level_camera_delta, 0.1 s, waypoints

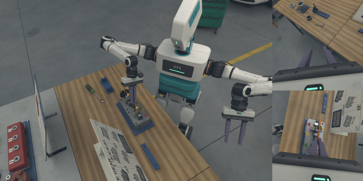R -62 872 716, -2 92 -40, -86 -22 -46, 7. L 440 833 409, -6 82 -57, -96 10 25, 50. Base. Camera 1025, -4 73 68, 100 5 0

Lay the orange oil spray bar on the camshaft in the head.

R502504502500500500493 L499500501 B500500500
